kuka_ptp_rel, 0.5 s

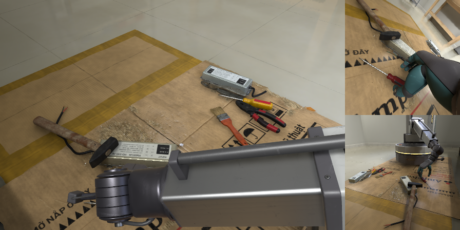R joints -33 68 167 140 68 -78, 637 252 65, 3 2 -100, 62 -79 1, 55, tips 15 12 122, 21 83 123, 4 83 123, -12 83 120, -28 84 106. Torso joints 10. Camera 325 434 655, 51 -53 -68, -72 -69 0

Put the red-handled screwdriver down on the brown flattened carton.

PTP_REL {A1 0.04, A2 -2.97, A3 12.3, A4 -0.97, A5 -2.75, A6 1.51}
